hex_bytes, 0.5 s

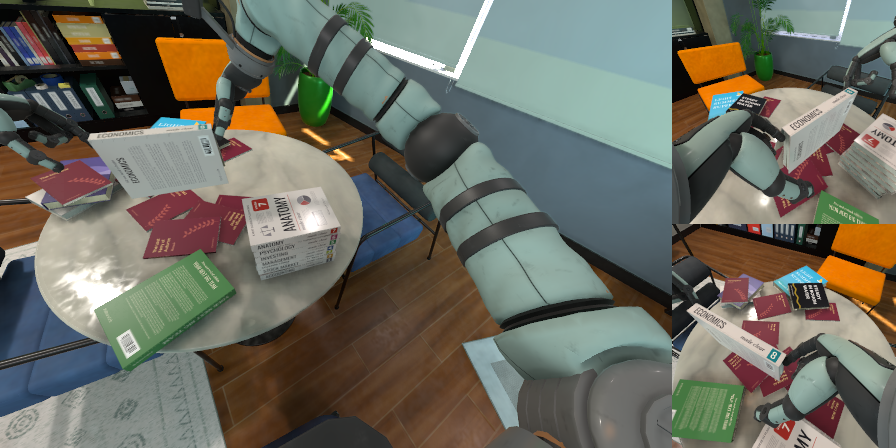R -175 217 378, -26 77 -58, -43 44 79, 41, tips 13 3 104, 13 75 105, 5 37 63. L -354 229 302, 67 74 -5, 8 -15 -99, 41, tips 13 -3 104, 12 -76 105, 5 -37 62. Base. Head -25 34. Camera 1240, 9 74 66, 99 -12 0

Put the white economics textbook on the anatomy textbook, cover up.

8027FF8008008008008028008008008008008008008008007FF8017FF80080080078C80080080080780480C8008008007D5807792800800
